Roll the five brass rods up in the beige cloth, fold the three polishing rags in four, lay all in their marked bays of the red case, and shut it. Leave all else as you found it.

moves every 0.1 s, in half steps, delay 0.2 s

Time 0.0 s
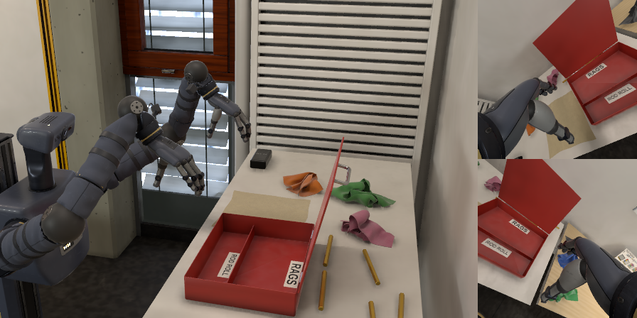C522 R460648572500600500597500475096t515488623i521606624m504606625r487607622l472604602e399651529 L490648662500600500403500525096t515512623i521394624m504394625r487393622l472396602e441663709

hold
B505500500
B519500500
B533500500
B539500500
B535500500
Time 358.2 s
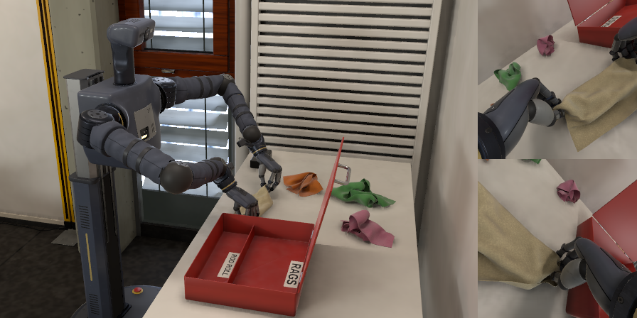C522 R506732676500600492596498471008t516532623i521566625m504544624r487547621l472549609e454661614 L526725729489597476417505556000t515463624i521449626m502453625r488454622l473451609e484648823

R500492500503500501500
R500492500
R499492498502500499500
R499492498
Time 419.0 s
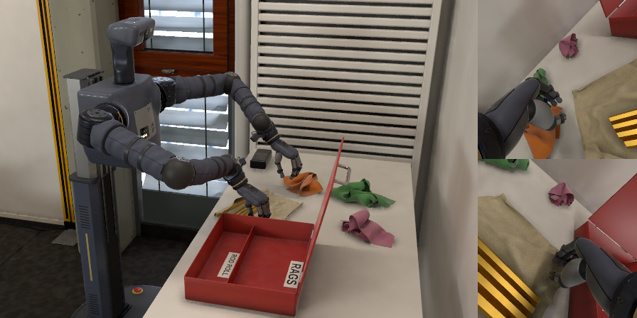C522 R515729676502600500593498462016t515531625i521562625m504562626r488563622l472565609e455659616 L545711730506600497411507545022t515472624i521435625m504434625r487434621l473432610e491645816

R500512500
R500508500
R499508498
R499508498
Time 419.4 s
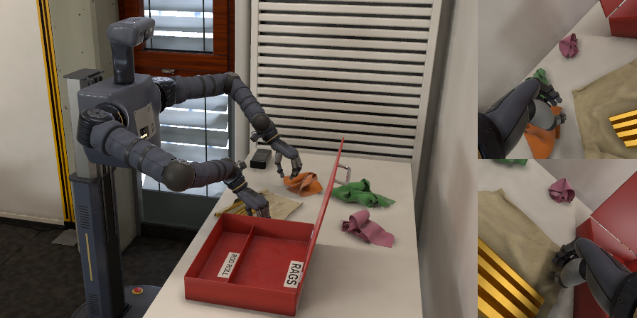C522 R515732676502600500592498462016t515531625i521562625m504562626r488563622l472565609e455661616 L545711730506600497411507545022t515472624i521435625m504434625r487434621l473432610e491645816

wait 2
R503508498
R507508496500498500500
R511508496500494500500
R515508494500492500500t502502500
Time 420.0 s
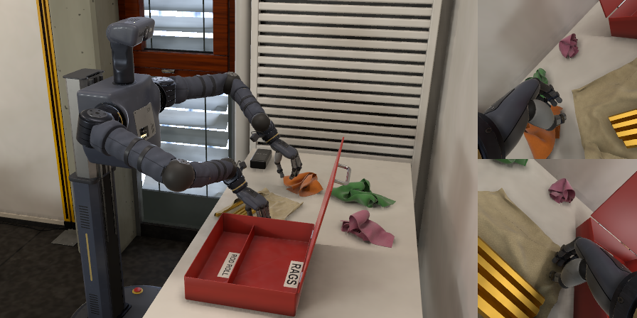C522 R515732676502600500592498462017t514531624i521562625m504562626r488563622l472565609e455661617 L544711730506600497411507545022t515472624i521435625m504434625r487434621l473432610e491645816

R517508493498494501500
R518508495497494499500t502503499
R518508495499492498500t501504499
R518508495499492498500t501506499
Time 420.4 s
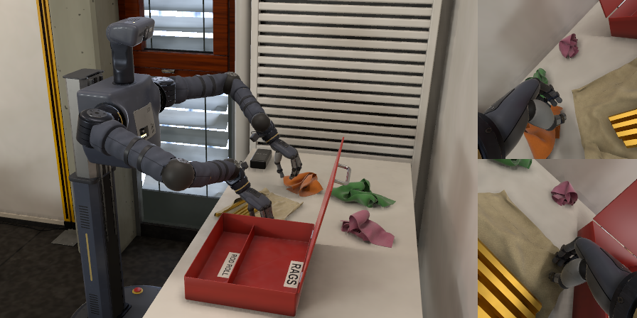C522 R518732675502600500594499466019t515528625i521562625m504562626r488563622l472565609e455660616 L544711730506600497411507545022t515472624i521435625m504434625r487434621l473432610e491645816

R518508492499492498500t501506499e497508499
R519508494500492500500t501507499
R519508494500492500500
R519508494499492498500t500507498
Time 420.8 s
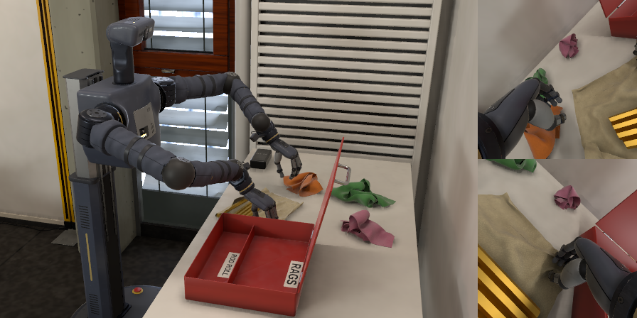C522 R522732675502600500596498472019t516529625i521562625m504562626r488563622l472565609e455660616 L544711730506600497411507545022t515472624i521435625m504434625r487434621l473432610e491645816

R518508495499492498500
R518508495499492498500t500506499
R519508496499492498500t499505499
R519506496500492500500m500501500
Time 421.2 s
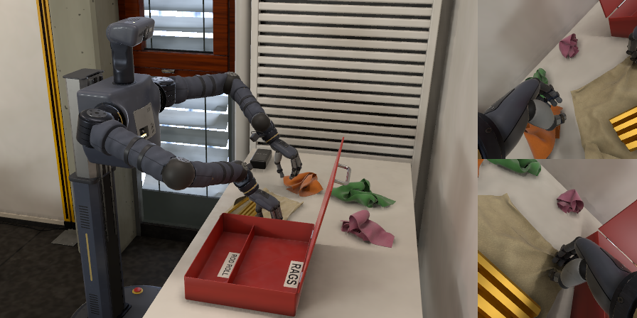C522 R525732674502600500597498478016t516532624i521562625m504562625r488563622l472565609e455660616 L544711730506600497411507545022t515472624i521435625m504434625r487434621l473432610e491645816

R518508495500492500500
R519508496499492498500
R516508496499492498500
R511508496t499503499
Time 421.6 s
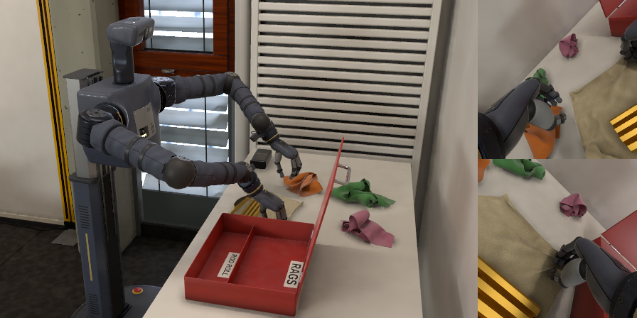C522 R529732674502600501599498484015t516532624i521562625m504562625r488563622l472565609e456659617 L544711730506600497411507545022t515472624i521435625m504434625r487434621l473432610e491645816

R506508494500498500500t499503500
R504508495
hold
hold
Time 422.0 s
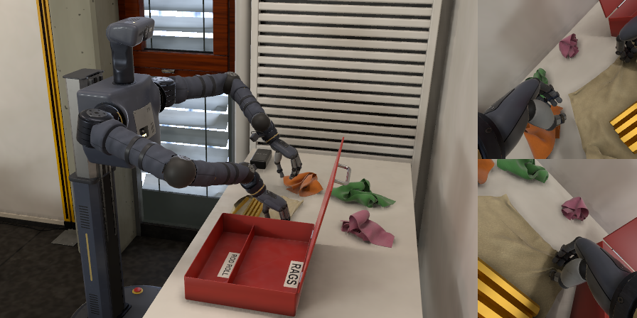C522 R531732674502600501599498488015t515532624i521562625m504563625r488563622l472565609e456659617 L544711730506600497411507545022t515472624i521435625m504434625r487434621l473432610e491645816

L489504501t500504500i500496500m500496500r500496500l500496500
Rt498503499 L477506504501498502500t500513500i500487500m500487500r500488500l500488500e493496511
L464508505t500520500i500480500m500483500r500481500l499480500e491496512
L455510505501496502500t500525500i500475500m500477500r500475500l499477497
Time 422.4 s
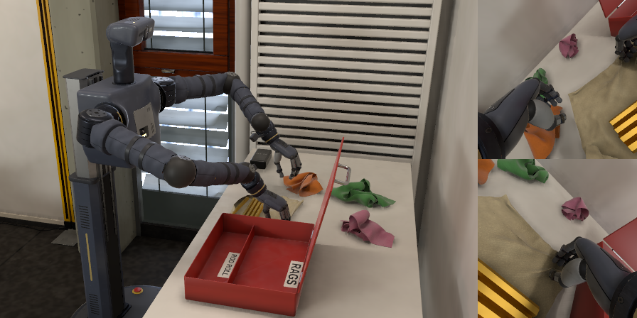C522 R531732674502600501599498488016t515531625i521562625m504563625r488563622l472565609e456659617 L543711730506600497411507545024t515472624i521434625m504434625r487434621l473431610e490645817

L451514503t500527500i500474500m500476501r500476500l500479494
L454516501501498502500m500480500l501486494
L455518498502496503500r500490500
L457520497m500495499r500495500l500496498
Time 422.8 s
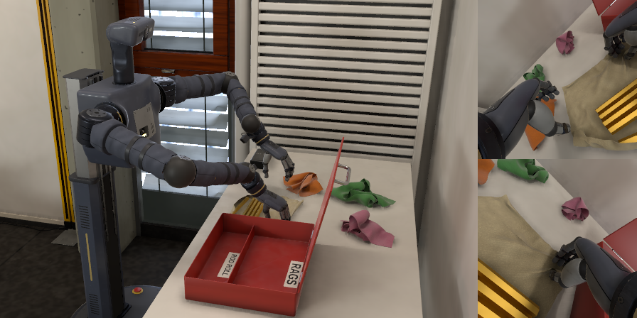C522 R531732674502600501599498488016t515531625i521562625m504563625r488563622l472565609e456659617 L534713732506600497410506543077t515499625i521406626m504409626r487407622l472407608e488645819

L459524493502498503500
L461526492
L461526488501498502500
L466524485502496503500e513512483
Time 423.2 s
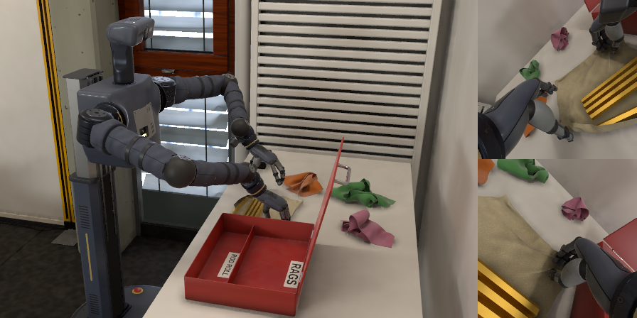C522 R531732674502600501599498488016t515531624i521562625m504563625r488563622l472565609e456659617 L524717731504600498409504541096t515509624i521397625m504397625r487397622l472398603e488648820

Rt498503499 L476520482e518506478
R501508495 L484514477
L488512475
L491510473
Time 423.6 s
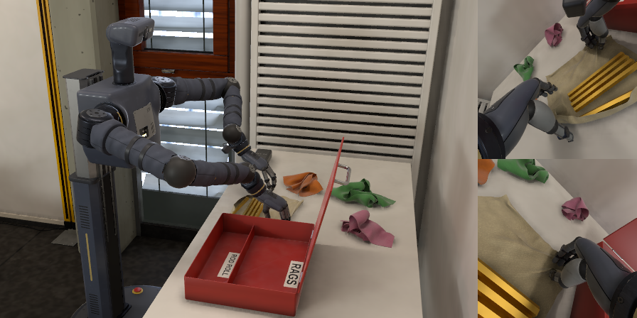C522 R531732674502600501599498488016t515531624i521562625m504563625r488563622l472565609e456659617 L516722728502600499408502539096t515509624i521397625m504397625r487397622l472398603e490651816

L492508470
L490508467
L491506464
L493504463
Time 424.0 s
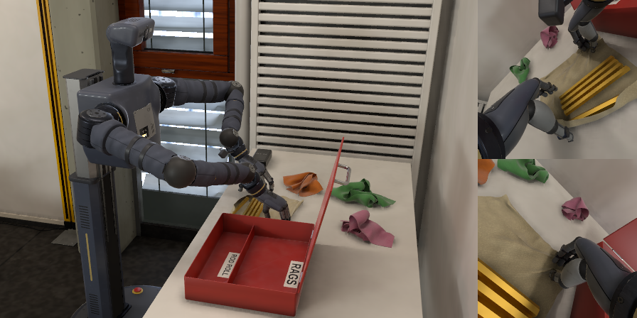C522 R531732674502600501599498488016t515531624i521562625m504563625r488563622l472565609e456659617 L513724723502600499408502539096t515509624i521397625m504397625r487397622l472398603e494653810

L494504469
L494502478
hold
L500500496
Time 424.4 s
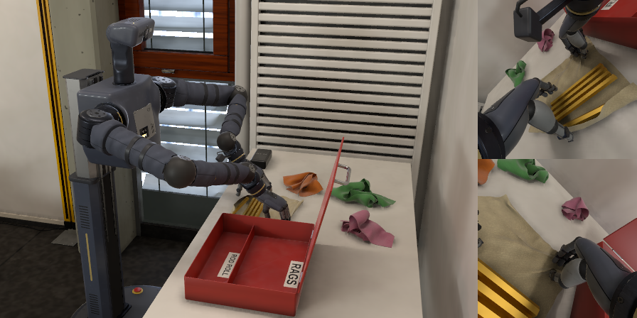C522 R531732674502600501599498488016t515531624i521562625m504563625r488563622l472565609e456659617 L511725715502600500408502539096t515509624i521397625m504397625r487397622l472398603e498656803

hold
L502502499
hold
hold
hold
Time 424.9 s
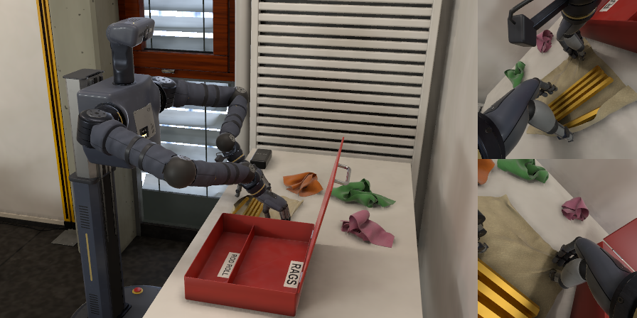C522 R531732674502600501599498488016t515531624i521562625m504563625r488563622l472565609e456659617 L511725714502600499408502539096t515509624i521397625m504397625r487397622l472398603e498657802

L504502500
hold
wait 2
L504498507t500490500i500507500m500508500r500508500l500506503e500488507
L505494518500504500500t500487500i500511500m500512500r500512500l500509504
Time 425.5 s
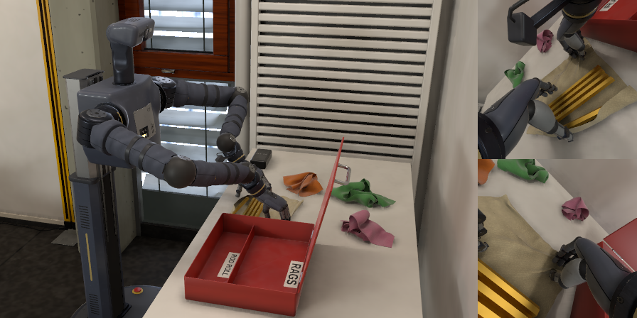C522 R531732674502600501599498488016t515531624i521562625m504563625r488563622l472565609e456659617 L511725714502600499408502539096t515509624i521397625m504397625r487397622l472398603e498657802

L510492529500508500500t500488500i500511500m500512500r500512500l500509504
L514490536498510501500t500489500i500510500m500512500r500512500l500507503
L517492538498510501500t500493500i500511500m500511500r500511500l500510502
L517494538500510500500t500493500i500504500m500505500r500505500
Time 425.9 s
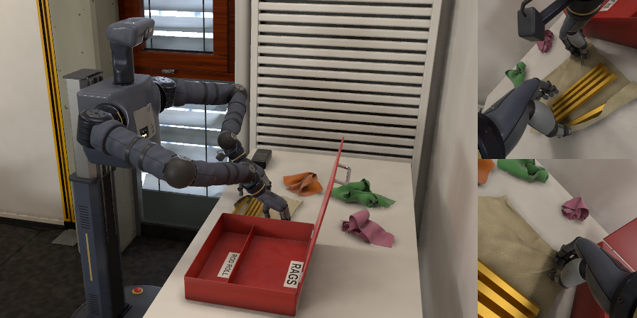C522 R531732674502600501599498488016t515531624i521562625m504563625r488563622l472565609e456659617 L512724718502600499409502542075t515497624i521408625m504407625r487407622l472406607e496654806

L519496537502510499500t500496500i500504500m500504500r500504500
L519498537500512500500t500496500
Rt498503500 L521500536500514500500t501484498i500509499m500505499
L524500537500514500500t500497500i500502500m500501500
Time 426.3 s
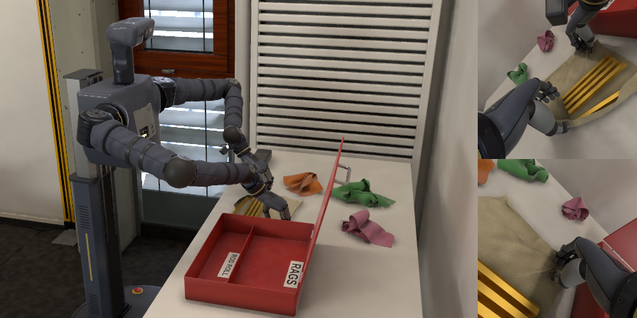C522 R531732674502600501599498488016t515531624i521562625m504563625r488563622l472565609e456659617 L516723726502600499413502549058t515489624i521416626m504416625r487416622l472416609e490650816

L525502536500516500500t500503500
L524502534500516500500
L520502528500512500500t500505500
Rt498502499 L515502519500508500500
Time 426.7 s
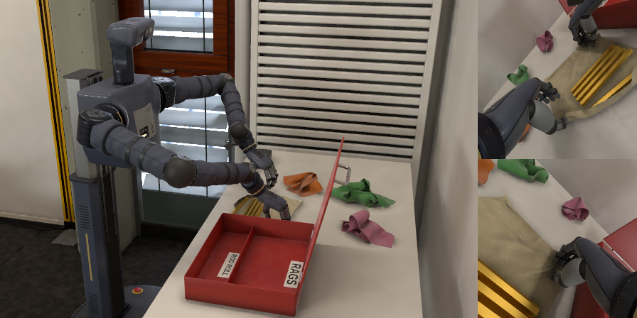C522 R531732674502600501599498488016t515532625i521562625m504563625r488563622l472565609e456659617 L521723734502600499419503558048t515483624i521420626m504419625r487418622l472416609e484648824

L509502508
hold
hold
hold
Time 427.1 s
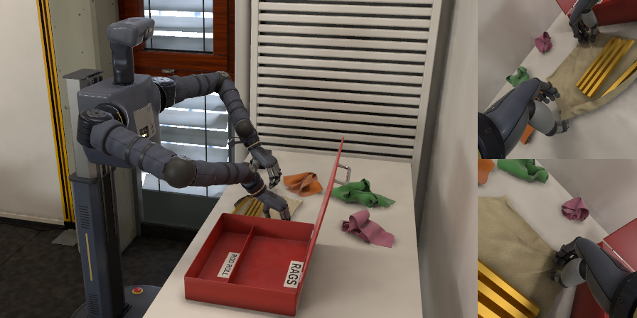C522 R531732674502600501599498488016t515531625i521562625m504563625r488563622l472565609e456659617 L524723739502600498423503564054t515488624i521419626m504419625r487418622l472416609e481646827

L495504496500502500500t500498500i500501500r500505500l500505500e503494498
L487508494501504502500t501487499i500506499m500503499
L482514489501506502500t500496500i500503500m500503500r500503500l500503500
L479518487500508500500t500489499i500506499m500504499r500501500l500501500
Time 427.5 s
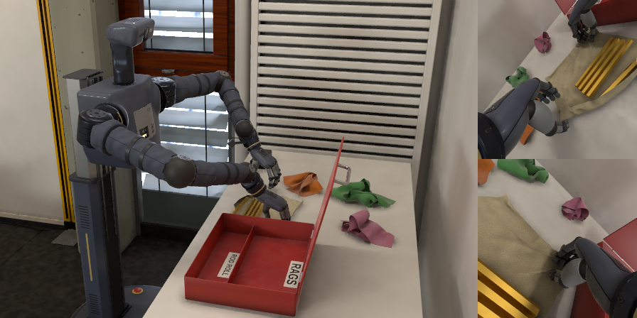C522 R531732675502600501599498488016t515531624i521562625m504563625r488563622l472565609e456659617 L523723739502600498424503564053t515487624i521419626m504419625r487420622l472418609e481646827

L480516489500508500500t501477495i500513498m500509499
Rt499502499 L484514493500508500500t500497500i500502500m500501500
L493514495500506500500t499509502i500497501m500500501
L498514497t499516503
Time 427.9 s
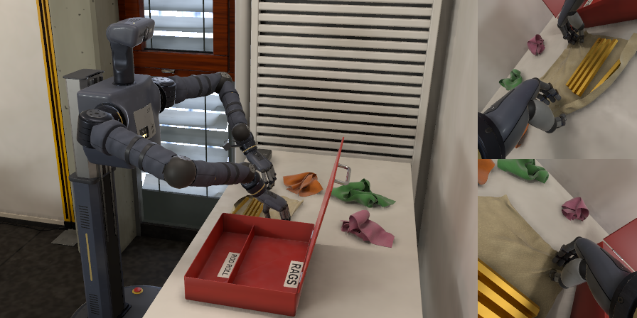C522 R531732674502600501599498488016t515531624i521562625m504563625r488563622l472565609e456659617 L518727736502600499427502569025t516468622i521430624m504426624r487422622l472420609e482647826

L499514498
L499512498
Rt499501500r500498500l500498500 L499512498i500499500
Rt500506499i500497499m500498499r500495500l500494500 L501510497
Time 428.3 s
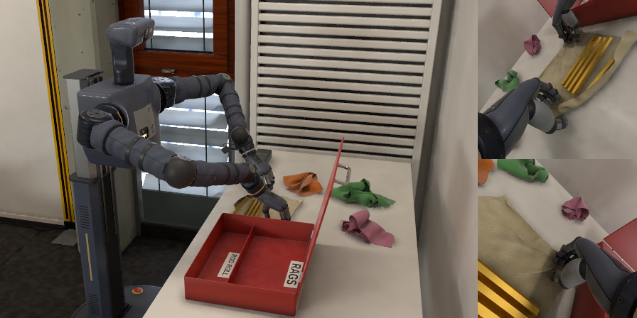C522 R531732674502600501599498488016t515531624i521562625m504563625r488563622l472565609e456659617 L517730736502600499429502570043t515482625i521424626m504424625r487423622l472420609e482648825

Rt501510497i500494498m500497499 L501508497
Rt501513496i500493498m500496499 L502506499
Rt501511497i500496499r500498500
Rt500506499m500499500
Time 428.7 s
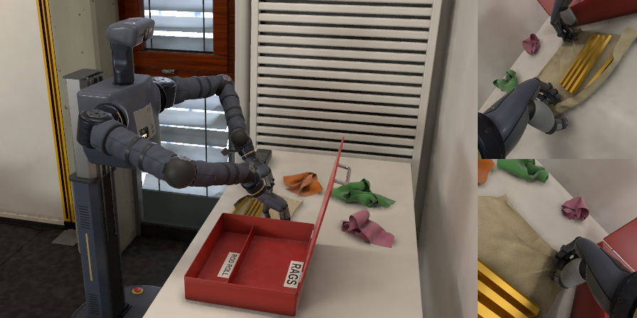C522 R531732674502600501599498488010t516534623i521558624m504561624r488558622l472560609e456659617 L517731736502600498429502570044t515482625i521424626m504424625r487423622l472420609e483649825

Rt500499501i500501501r500498500l500499500
Rt499497501i500502501
Rt499496502m500501501r500498500l500498500
Rt499496502i500502501
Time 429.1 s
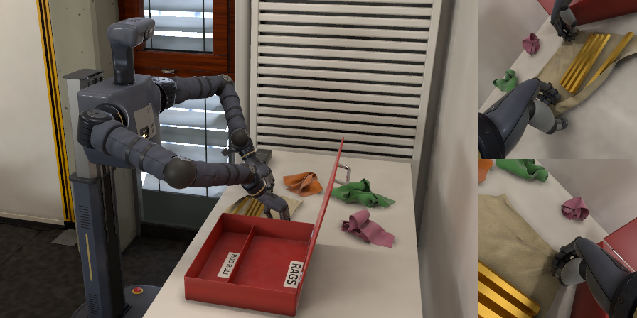C522 R531732674503600501599497488000t516541622i521556624m504558624r488556622l472559609e456659617 L517732736502600498429502570044t515482625i521424626m504424625r487423622l472420609e483649825

Rt500496501
Rt500495501r500499500l500499500 Lt500495500i500506500m500505500r500505500l500505500
Rl500499500
Lt500495500i500506500m500505500r500505500l501505500
Rm500500501 Lt500495500i500506500m500505500r500506500l501505500
Ri500502501 Lt500495500i500506500m500505500r500506500l500505500
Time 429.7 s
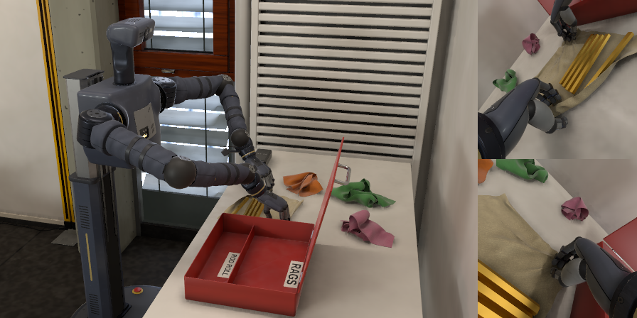C522 R531732674503600501599497488005t516538623i521557624m504558624r488554622l472556609e456659617 L517732736502600498429502570037t515479625i521428626m504427625r487426622l472424609e483649825

Li500506500m500505500r500506500l500505500
Lt500495500i500506500m500505500r500506500l500505500
Rt499498501 Lt500495500i500506500m500505500r500506500l500505500
Lt500495500i500506500m500505500r500506500l500505500
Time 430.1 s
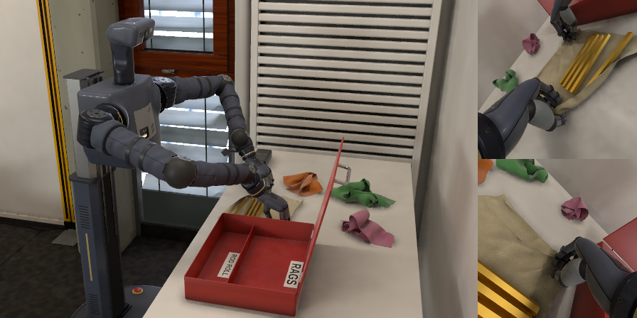C522 R531732674503600501599497488006t516537623i521557625m504558625r488554622l472556609e456659617 L517732736502600498429502570025t515474625i521435626m504433625r487433622l472430609e483649825

Lt500495500i500506500m500505500r500506500l500505500
Rr500499500l500499500 Lt500495500i500506500m500505500r500506500l500505500
Lt500495500i500507500m500505500r500506500l500505500
Lt500494500i500507500m500506500r500506500l500505500
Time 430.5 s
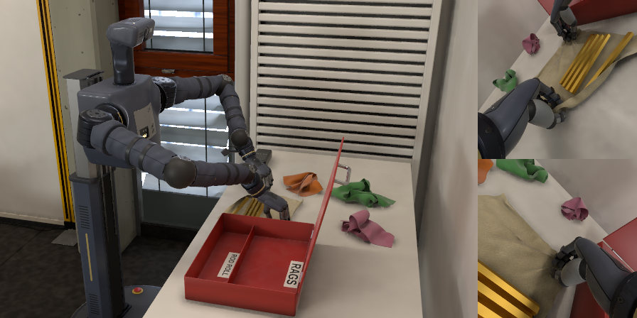C522 R531732674503600501599497488006t515537623i521558625m504558625r488554622l472556609e456659617 L517732736502600498429502570013t515468625i521442626m504439626r487440622l472436609e483649825

Lt500494500i500507499m500506500r500506500l500505500
Lt500494500i500506498m500506500r500506500l500505500
Lt500494500m500506500r500506499l500505500
Lt500492499m500506499l501506500
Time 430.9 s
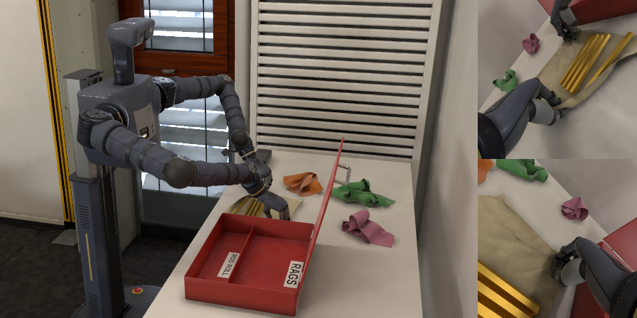C522 R531732674503600501599497488006t515537623i521558625m504558625r488553622l472555609e456659617 L517732736502600498429502570000t515463625i521449626m504445626r487447622l472442609e483649825

L500502500i499503499m500503499l501506500
Lt500491497i499505498
Lt501487495i499508497m500503498
Lt501486495i499509497
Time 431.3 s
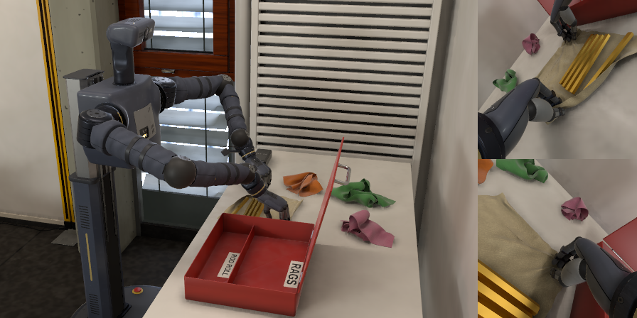C522 R531732674503600501599497488006t515537623i521558625m504558625r488553622l472555609e456659617 L517732736502600498429502570000t515461626i522448626m504451626r487453621l472449610e483649825

hold
hold
hold
hold
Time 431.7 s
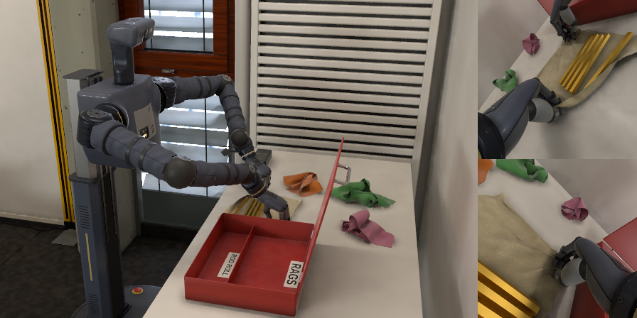C522 R531732674503600501599497488006t515537623i521558625m504558625r488553622l472555609e456659617 L517732736502600498429502570000t515460625i521449626m504451625r487453621l473451609e483649825

L500496500500498500500
L498490501500496500500
L498484504500494500500
L496480505500490500500
L494484506500488500500
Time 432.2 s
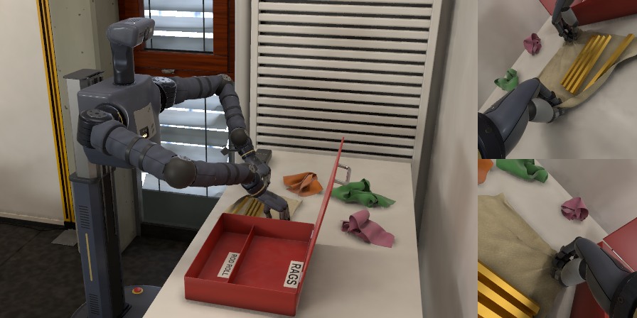C522 R531732674503600501599497488006t515537623i521558625m504558625r488553622l472555609e456659617 L517730736502600498427502568000t515460625i521449626m504451625r487453621l473451609e482649825

L494490506500490500500
L491496505500490500500
L488498507500492500500
L485500511500492500500
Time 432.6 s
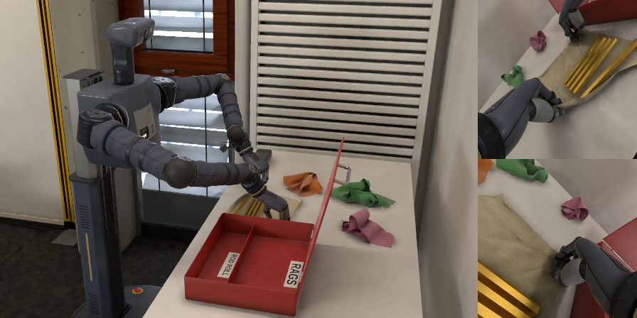C522 R531732674503600501599497488006t515537623i521558625m504558625r488553622l472555609e456659617 L515727737502600498422503562000t515460625i521449626m504451625r487453621l473451609e481649827

L484502512500492500500
L483502510500492500500
L483502510501492502500
L483504510501492502500
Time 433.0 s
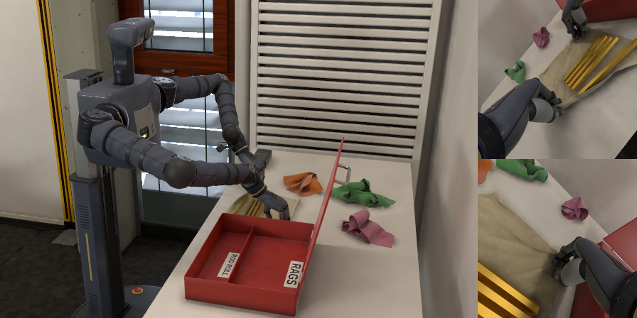C522 R531732674503600501599497488006t515537623i521558625m504558625r488553622l472555609e456659617 L512727740502600498418503557000t515460625i521449626m504451625r487453621l473451609e478649828

L484506509500494500500
L486508508500494500500
L487510505500494500500
L489510504500494500500
